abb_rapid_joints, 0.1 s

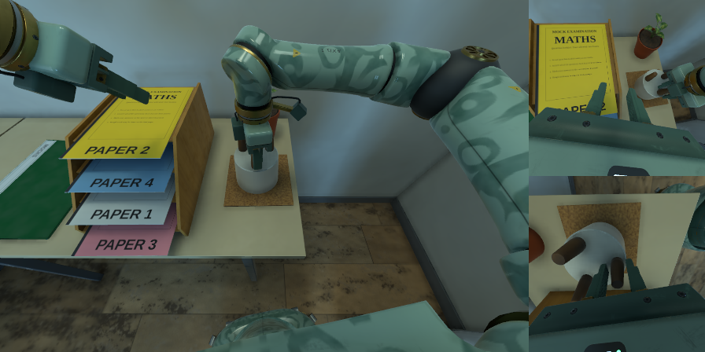R joints 109 20 -88 98 -122 112 129, 505 -42 133, 0 1 -100, -100 -4 0, 32. L joints 137 55 -95 123 -114 81 22, 533 163 302, 57 -28 -77, -47 -88 -2, 37. Torso joints 190. Base. Head -10 53. Camera 209 -12 454, 60 -10 -80, -17 -99 0
T_ROB_R: MoveAbsJ [109.4,19.9,-88.4,98.2,-122.3,112.0,129.3], vmax, fine, tool0;
T_ROB_R: g_MoveTo 31.8;
T_ROB_L: MoveAbsJ [137.5,54.6,-95.0,123.4,-114.2,81.4,21.8], vmax, fine, tool0;
T_ROB_L: g_MoveTo 36.8;
Set_torso [190.1];
Set_base [0.0,0.0,0.0];
Set_head [-9.7,52.8];

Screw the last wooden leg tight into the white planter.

T_ROB_R: MoveAbsJ [109.4,19.7,-88.3,97.9,-122.4,112.4,130.4], vmax, fine, tool0;
T_ROB_R: g_MoveTo 36.8;
Set_base [0.1,-0.1,0.0];
